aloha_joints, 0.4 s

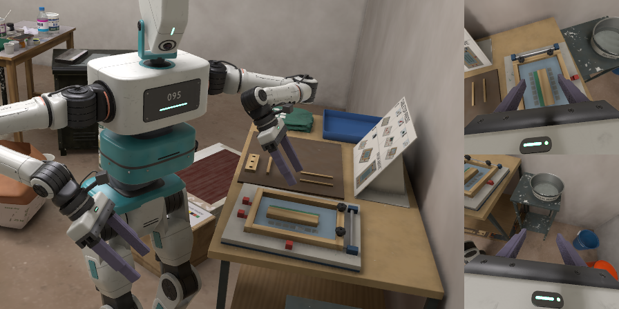R joints 88 98 -93 120 -74 43 -26, 451 -338 992, 54 45 -71, 64 -77 0, 80. L joints 81 55 -77 142 -124 109 104, 417 255 1005, 53 26 -81, 44 -90 0, 86. Torso joints 376. Base. Camera 1178 -876 1719, -60 67 -45, 71 70 9
[1.413, 0.962, -1.348, 2.478, -2.169, 1.903, 1.817, 0.67, 1.530, 1.711, -1.622, 2.102, -1.299, 0.751, -0.454, 0.63, 0.376, 0.000, 0.000, 0.000]

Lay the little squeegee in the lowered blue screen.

done
